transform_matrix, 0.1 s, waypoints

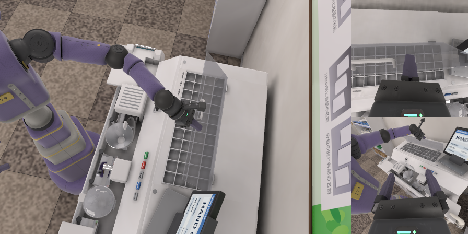R 317 -60 1280, 4 96 -26, 100 -5 -3, 68. L 481 494 1083, 61 45 -66, 59 -80 0, 0. Camera 725 178 2005, -32 27 -91, 55 83 5
right matrix: 0.040 0.998 0.042 0.317 0.259 -0.051 0.965 -0.060 0.965 -0.027 -0.260 1.280; gripper: 0.068
left matrix: 0.528 0.595 0.607 0.481 0.390 -0.804 0.449 0.494 0.755 -0.001 -0.656 1.083; gripper: 0.000

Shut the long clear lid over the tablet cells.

right matrix: 0.039 0.998 0.042 0.318 0.257 -0.051 0.965 -0.060 0.966 -0.027 -0.259 1.280
left matrix: 0.580 0.588 0.564 0.447 0.419 -0.809 0.412 0.459 0.699 -0.003 -0.715 1.028
